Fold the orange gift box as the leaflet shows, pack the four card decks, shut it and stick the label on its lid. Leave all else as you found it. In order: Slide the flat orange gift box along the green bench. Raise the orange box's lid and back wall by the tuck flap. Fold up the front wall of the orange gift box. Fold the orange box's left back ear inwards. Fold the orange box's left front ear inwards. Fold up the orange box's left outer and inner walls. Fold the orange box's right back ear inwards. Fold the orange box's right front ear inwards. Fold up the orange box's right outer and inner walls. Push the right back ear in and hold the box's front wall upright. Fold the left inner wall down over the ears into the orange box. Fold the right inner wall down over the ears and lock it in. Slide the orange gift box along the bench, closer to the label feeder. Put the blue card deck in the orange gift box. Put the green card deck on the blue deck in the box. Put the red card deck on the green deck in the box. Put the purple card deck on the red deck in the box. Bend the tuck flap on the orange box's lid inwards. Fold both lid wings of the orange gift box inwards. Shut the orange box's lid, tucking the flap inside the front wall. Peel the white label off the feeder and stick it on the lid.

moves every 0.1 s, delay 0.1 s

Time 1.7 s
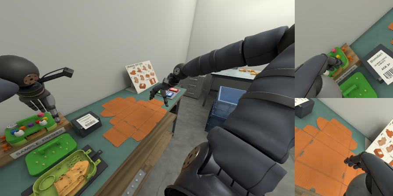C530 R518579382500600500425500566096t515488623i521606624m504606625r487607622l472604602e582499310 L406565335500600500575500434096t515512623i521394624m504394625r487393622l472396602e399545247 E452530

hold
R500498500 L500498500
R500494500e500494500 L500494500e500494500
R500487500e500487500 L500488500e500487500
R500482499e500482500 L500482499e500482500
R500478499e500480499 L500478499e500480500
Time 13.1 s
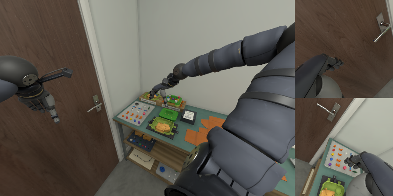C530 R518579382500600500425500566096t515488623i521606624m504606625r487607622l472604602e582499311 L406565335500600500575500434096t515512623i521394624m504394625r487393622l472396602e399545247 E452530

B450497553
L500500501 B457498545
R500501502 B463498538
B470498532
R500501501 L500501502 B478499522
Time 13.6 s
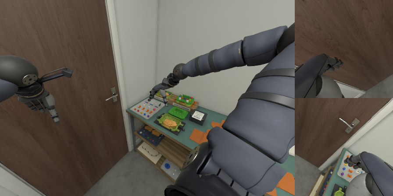C530 R518579382500600500425500566096t515488623i521606624m504606625r487607622l472604602e582499311 L405565335500600500575500434096t515512623i521394624m504394625r487393622l472396602e399545247 E452530

L500501502 B486499513
R500501501 L500501503 B494499506
R500501502 B493499502
B483499501
B469499500
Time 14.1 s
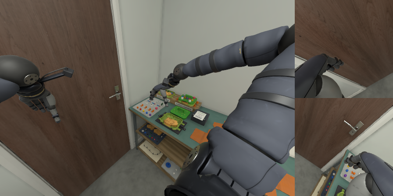C530 R519580381500600499425501566096t515488623i521606624m504606625r487607622l472604602e584499308 L406566335500600499575499434096t515512623i521394624m504394625r487393622l472396602e401545245 E452530

B457499496
B447500494
B441500494
B440500494
B442500495
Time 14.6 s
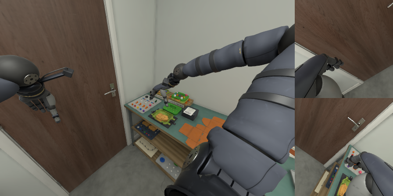C530 R518579382500600500425500566096t515488623i521606624m504606625r487607622l472604602e581499310 L406565335500600500575500434096t515512623i521394624m504394625r487393622l472396602e399545247 E452530

B447501494
B456501495
B467501497
B479501498
hold
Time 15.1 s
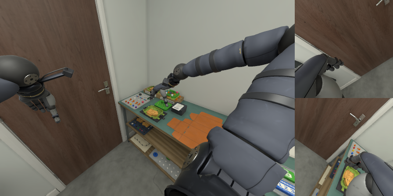C530 R518579382500600500425499566096t515488623i521606624m504606625r487607622l472604602e581499311 L406564335500600500575500434096t515512623i521394624m504394625r487393622l472396602e398545248 E452530

B500501496
B504501492
B505501485
B507501478
B509500471
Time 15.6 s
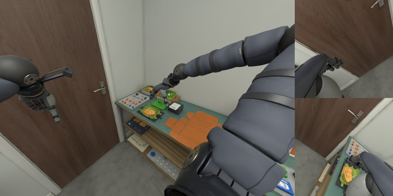C530 R518579382500600500425500566096t515488623i521606624m504606625r487607622l472604602e582499310 L406565335500600500575500434096t515512623i521394624m504394625r487393622l472396602e400545245 E452530

R501500500 L501500501 B510500464
R500501501 B512500458
B514500453
R501500500 L501500500 B515500447
B516500441
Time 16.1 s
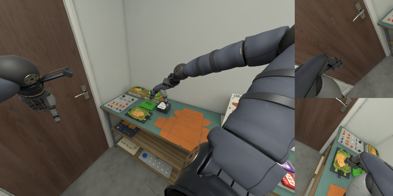C530 R519579382500600500425500566096t515488623i521606624m504606625r487607622l472604602e582499311 L406565335500600500575500434096t515512623i521394624m504394625r487393622l472396602e400545244 E452530

B518500436
L501500501 B520499431
B521499427
B521499425
R501500500 B522499423
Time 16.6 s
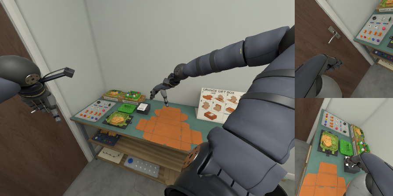C530 R519579382500600500425500566096t515488623i521606624m504606625r487607622l472604602e583499310 L406565335500600500575500434096t515512623i521394624m504394625r487393622l472396602e400545247 E452530

B522499419
L501499500 B523498417
R501500500 B524498415
B524498416
B524498416
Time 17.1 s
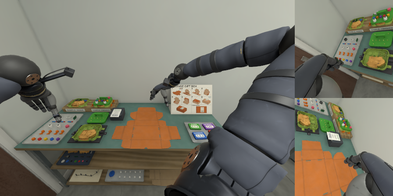C530 R519579382500600500425500566096t515488623i521606624m504606625r487607622l472604602e581499311 L406565335500600500575500434096t515512623i521394624m504394625r487393622l472396602e400545243 E452530

B523498417
B523498418
B523498420
B523498422
B521498425
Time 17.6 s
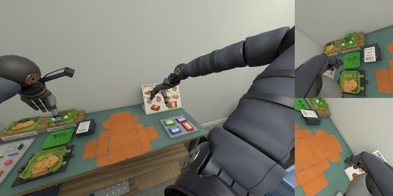C530 R519579382500600500425500566096t515488623i521606624m504606625r487607622l472604602e583499310 L406565335500600500575500434096t515512623i521394624m504394625r487393622l472396602e400545247 E452530

B520498429
B520498433
R500499499 B519499438
L499500499 B517499443
B515499446
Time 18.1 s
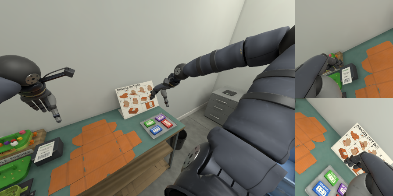C530 R519579382500600500425500566096t515488623i521606624m504606625r487607622l472604602e583499310 L406565335500600500575500434096t515512623i521394624m504394625r487393622l472396602e400545247 E452530

B514499450
B512499457
B510499464
R499500499 B509499470
L499500498 B507499475
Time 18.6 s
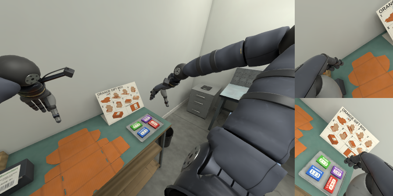C530 R519579382500600500425500566096t515488623i521606624m504606625r487607622l472604602e582499310 L406565335500600500575500434096t515512623i521394624m504394625r487393622l472396602e400545247 E452530

B505499482
R499499500 L499500498 B503499489
hold
R499499499
hold
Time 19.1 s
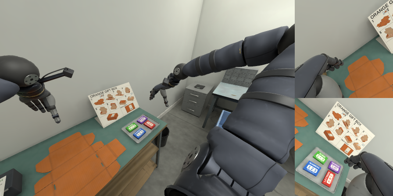C530 R518579382500600500425500566096t515488623i521606624m504606625r487607622l472604602e582499310 L406565335500600500575500434096t515512623i521394624m504394625r487393622l472396602e399545247 E452530

hold
hold
B500500500 E501501
E516510
E544527
E578548
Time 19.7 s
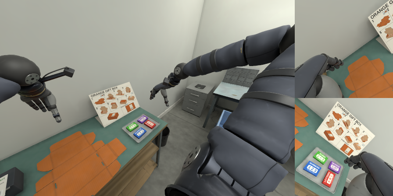C531 R523579381500600500427500569096t515488623i521606624m504606625r487607622l472604602e585499307 L410565338500600500573500432096t515512623i521394624m504394625r487393622l472396602e400545250 E454531

E606565
E619573
E614570
E591556
E556534
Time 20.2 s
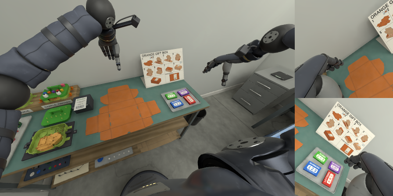C551 R599573350500600500475500597096t515488623i521606624m504606625r487607622l472604602e612493254 L480560375500600500525500403096t515512623i521394624m504394625r487393622l472396602e425540305 E486551

hold
hold
hold
hold
hold
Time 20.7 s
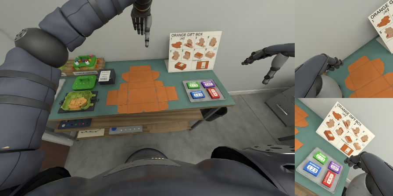C556 R614572336500600500489500599096t515488623i521606624m504606625r487607622l472604602e613492240 L500558377500600500511500401096t515512623i521394624m504394625r487393622l472396602e435538317 E494556

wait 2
Li499500500m500507500r500502500
Li497500500m500533494r500520501l501508504
Li495500500m501555473r501552487l503537506
Li495500500m502550457r502562457l507561486
Lm502527461r502541447l506553460
Ll504526456
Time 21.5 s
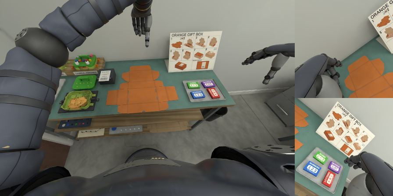C556 R614572336500600500489500599096t515488623i521606624m504606625r487607622l472604602e613492240 L500558377500600500511500401072t515512623i515395624m506455585r489460583l478457589e435538317 E494556

Lm500503492r501501488l500503474
Lm500500495r500500498l500500492
Lm500500496r500500498l501500498
Lr500499496l501500496
Lr500500498l500499497
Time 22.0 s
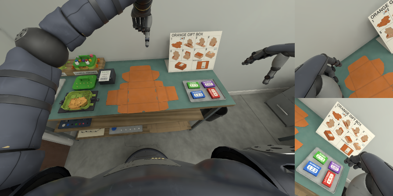C556 R614572336500600500489500599096t515488623i521606624m504606625r487607622l472604602e613492240 L500558377500600500511500401072t515512623i515395624m506456575r490460568l479462563e435538317 E494556

Lr500500499l500500498
L500501500l500500499
L499504500499501499500
L498509501498502497500
L496515502497503495500e493519502
L495520502497504494500e491526502
